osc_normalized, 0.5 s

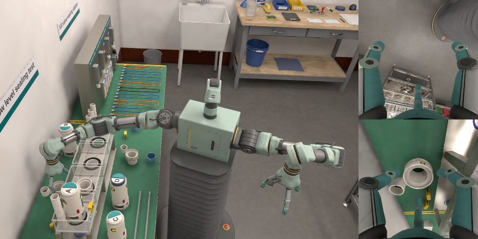R 419 -680 97, 8 2 -100, 23 97 4, 88, tips 0 -52 147, 45 26 146, -45 26 147. L 304 399 390, 0 0 -100, -26 -97 0, 142, tips 0 82 147, 71 -41 147, -71 -41 147. Base. Camera 1251 247 1447, -74 -24 -63, -35 94 5

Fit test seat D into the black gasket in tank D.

[0.001, -0.005, -0.085, 0.000, 0.000, 0.000, -0.24, 0.000, 0.000, 0.000, 0.000, 0.000, 0.000, 0.000, 0.000, 0.000, 0.000, 0.000, 0.000, 0.000, 0.000, 0.000, -1.00, 0.000, 0.000, 0.000, 0.000, 0.000, 0.000, 0.000, 0.000, 0.000, 0.000, 0.000, 0.000]
